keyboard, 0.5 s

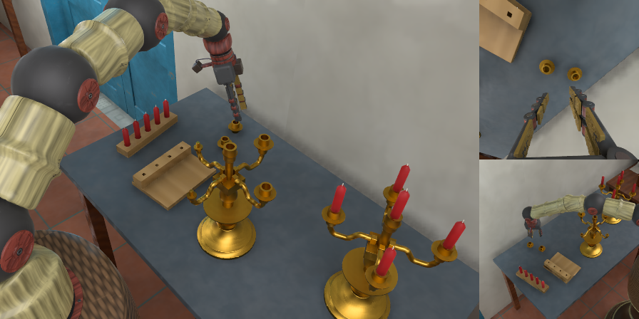R 32 830 1077, 28 96 -4, 7 2 100, 47. Base. Camera 1700, 3 70 72, 100 -4 0

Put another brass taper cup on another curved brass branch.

> a6 f46 w47 q3 l1
